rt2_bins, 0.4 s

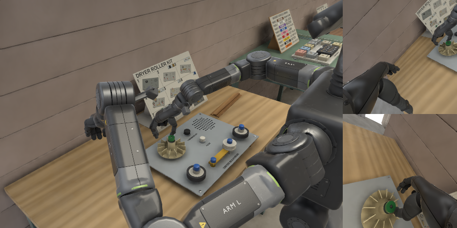R 546 45 101, 0 0 -100, 80 60 0, 45, tips 8 18 123, 24 78 125, 6 78 125, -10 40 66, -21 39 59. L 439 379 304, 0 0 -100, -97 25 0, 96, tips 15 12 123, 21 -106 124, 4 -106 125, -13 -107 122, -28 -104 102. Base. Camera -80 734 774, 55 -65 -52, -76 -65 -1

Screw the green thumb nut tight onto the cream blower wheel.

0 117 135 128 128 128 140 105 132 126 128 128 128 128 128 128 128 128 128 128 128 128 128 127 128 128 128 128 128 0 128 128 128 128 128 128 128 128 128 128 128 128 128 128 128 128 128 128
